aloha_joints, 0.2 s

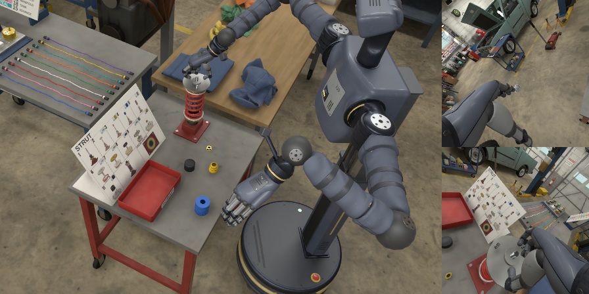R joints 98 72 -122 106 56 -36 56, 537 -357 303, 0 9 -100, 100 0 0, 32, tips 15 15 109, 16 79 109, 6 44 74, -10 40 66, -21 39 59. L joints 95 84 -70 117 71 -91 55, 470 429 551, 0 0 -100, -91 -42 0, 96, tips 15 12 123, 21 -106 124, 4 -106 125, -13 -107 122, -28 -104 102. Torso joints 859. Base. Camera 694 1038 1512, -14 -64 -76, -99 8 11
[1.651, 1.463, -1.227, 2.044, 1.231, -1.584, 0.952, 1.00, 0.015, 0.012, 0.123, 0.021, -0.106, 0.124, 0.004, -0.106, 0.125, -0.013, -0.107, 0.122, -0.028, -0.104, 0.102, 1.707, 1.254, -2.128, 1.856, 0.973, -0.622, 0.982, 0.33, 0.015, 0.015, 0.109, 0.016, 0.079, 0.109, 0.006, 0.044, 0.074, -0.010, 0.040, 0.066, -0.021, 0.039, 0.059, 0.859, 0.000, 0.000, 0.000]

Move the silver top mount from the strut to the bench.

[1.651, 1.463, -1.227, 2.044, 1.231, -1.584, 0.951, 1.00, 0.015, 0.012, 0.123, 0.021, -0.106, 0.124, 0.004, -0.106, 0.125, -0.013, -0.107, 0.122, -0.028, -0.104, 0.102, 1.695, 1.228, -2.174, 1.837, 0.911, -0.577, 1.047, 0.33, 0.015, 0.014, 0.108, 0.016, 0.079, 0.108, 0.006, 0.044, 0.075, -0.010, 0.040, 0.066, -0.021, 0.040, 0.059, 0.859, 0.000, 0.000, 0.000]
